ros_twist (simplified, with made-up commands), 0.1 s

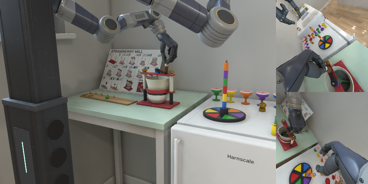R 544 -342 1204, 0 0 -100, 91 42 1, 40, tips 15 19 124, 24 75 125, 7 74 125, -10 40 66, -21 39 59. L 568 -106 1079, 2 13 -99, 1 99 13, 0, tips 16 -40 124, 21 -53 124, 5 -51 122, -10 -40 66, -21 -39 59. Base. Camera -563 -655 1218, 82 53 -23, 53 -85 -3

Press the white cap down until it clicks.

right_twist: {linear: {x: -0.004, y: 0.001, z: 0.002}, angular: {x: 0.00, y: 0.00, z: 0.00}}
right_gripper: {position: 0.041}
right_thumb: {thumb_x: 0.000, thumb_y: 0.000, thumb_z: 0.000}
right_index: {index_x: 0.000, index_y: 0.000, index_z: 0.000}
right_middle: {middle_x: 0.000, middle_y: 0.000, middle_z: 0.000}
right_ring: {ring_x: 0.000, ring_y: 0.000, ring_z: 0.000}
right_little: {little_x: 0.000, little_y: 0.000, little_z: 0.000}
left_twist: {linear: {x: -0.006, y: 0.010, z: -0.032}, angular: {x: 0.00, y: 0.00, z: 0.00}}
left_gripper: {position: 0.000}
left_thumb: {thumb_x: 0.003, thumb_y: -0.019, thumb_z: -0.004}
left_index: {index_x: -0.003, index_y: 0.013, index_z: -0.013}
left_middle: {middle_x: 0.000, middle_y: 0.000, middle_z: 0.000}
left_ring: {ring_x: 0.000, ring_y: 0.000, ring_z: 0.000}
left_little: {little_x: 0.000, little_y: 0.000, little_z: 0.000}
cmd_vel: {linear: {x: 0.000, y: 0.000}, angular: {z: 0.00}}
